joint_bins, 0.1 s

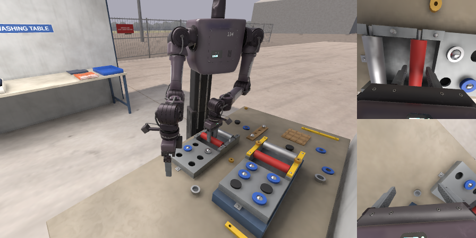R joints 14 8 17 91 13 -107 82, 490 -394 165, 0 0 -100, -93 38 0, 110. L joints -2 2 -53 95 -20 -92 98, 266 -85 59, 0 0 -100, 42 -91 0, 48. Torso joints 915. Base. Camera 961 -511 619, -84 27 -48, 31 95 0

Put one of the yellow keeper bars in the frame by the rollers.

128 128 128 128 128 128 128 255 125 130 131 139 130 121 129 82 128 128 128 128
